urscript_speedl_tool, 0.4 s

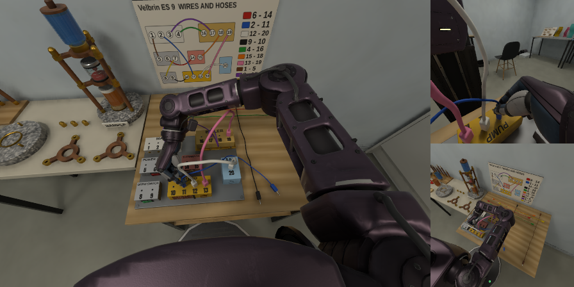R -96 429 150, 44 76 -49, -74 0 -67, 0, tips 13 34 106, 14 44 106, 5 37 54, -8 35 48, -18 34 44. Base. Head -5 57. Camera 517, 0 84 54, 100 0 0

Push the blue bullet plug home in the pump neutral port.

speedl(in_tool([0.010, -0.001, -0.010, 0.00, 0.00, 0.00]), a=5)
rq_move(221)
set_thumb([-0.002, -0.056, 0.006])
set_index([-0.006, 0.054, 0.011])
set_middle([0.000, 0.001, 0.011])
set_ring([0.000, -0.002, 0.010])
set_little([-0.001, -0.001, 0.006])
set_base([0.000, 0.000, 0.000])
set_head([0.00, 0.00])
